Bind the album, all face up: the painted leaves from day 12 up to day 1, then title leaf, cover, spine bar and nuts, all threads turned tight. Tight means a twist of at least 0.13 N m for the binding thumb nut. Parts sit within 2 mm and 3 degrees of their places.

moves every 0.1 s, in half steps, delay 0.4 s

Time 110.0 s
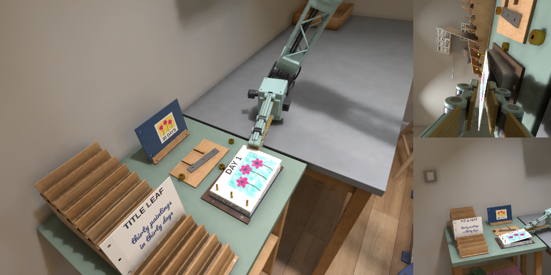C541 R528629390460514409506599513015e597511426

R421482421530496555500
R419482420530498555497
R421484421532498556500
R421484421532498556500
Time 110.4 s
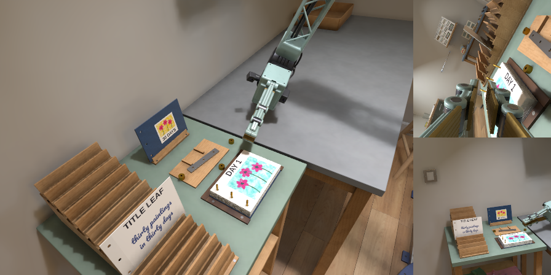C541 R522618386459518411476592530015e596499420

R422484420530498555500
R423484421528498551500
R430488428523500540500
R444492440515500527500
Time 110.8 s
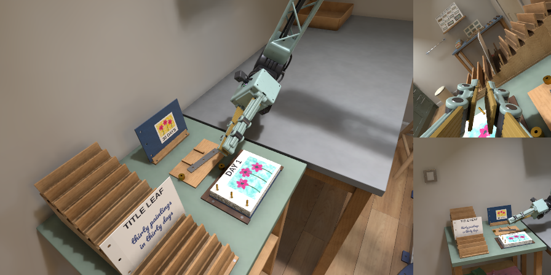C541 R504614369454521414441565547012e585492406

R463496458509502516500
R479500474
R493500488
hold
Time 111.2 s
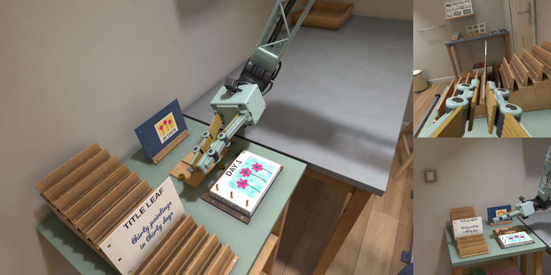C541 R488611352450521416421529555012e576488392

hold
hold
hold
R483498479
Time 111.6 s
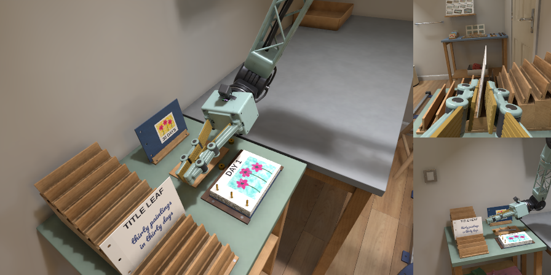C541 R483610346448521417420521556012e573488387

R469498460499500502500
R467502453
R476502464500500500500
R486500481
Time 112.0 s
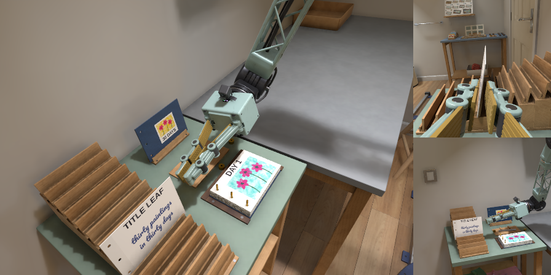C541 R482610345447521418420521556012e573488387

R496500495
hold
R500500500500502500488
hold
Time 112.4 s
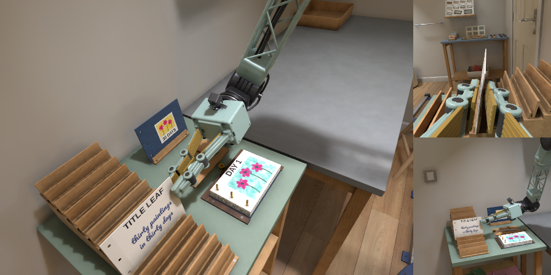C541 R476610337448520417419521555012e569489380

R501500498500500500500
hold
hold
hold
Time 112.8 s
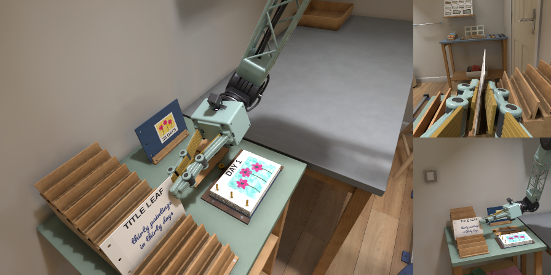C541 R476610337447520417420521556012e569489380

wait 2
R505490513
R514478529
R531470558
R547470580
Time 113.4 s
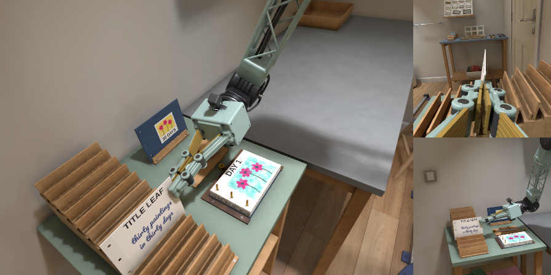C541 R476610336447520417420521556001e569488380

R562472601
R568474610
R570476611498498499500
R567480604496498495500
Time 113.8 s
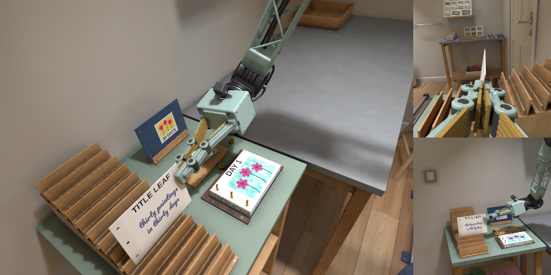C541 R481606345447521418420521557001e573485384

R562492583489498485500
R555506562482498473500
R546522539473500462500
R541530521470502452500
